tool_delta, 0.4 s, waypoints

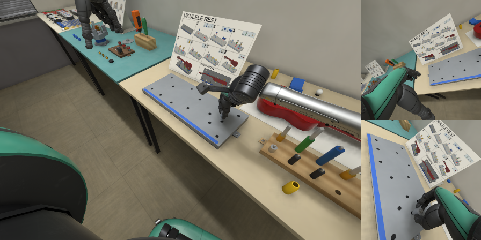R 137 390 369, 0 100 -1, 10 1 99, 13, tips 16 31 124, 23 58 125, 6 59 125, -10 43 56, -22 42 51. L -219 139 446, 0 100 0, -41 0 -91, 96, tips 15 12 123, 21 -106 124, 4 -106 125, -13 -107 122, -28 -104 102. Base. Head 25 42. Camera 464, -4 75 66, 100 6 0

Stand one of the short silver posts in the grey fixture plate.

R498502506500500501487t501508498i499494498m500497499r500500500l501499501 L500500500 B500500500
